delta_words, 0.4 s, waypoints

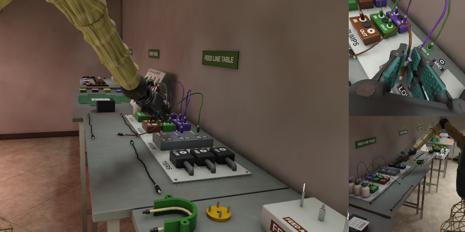R -33 239 1105, 41 53 74, 87 0 -48, 11. Camera 378, 1 22 98, 100 -4 0

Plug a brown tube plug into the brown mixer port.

R right 10 down 30 away 36 tipaway 5 cw 3 tipright 3 close 2
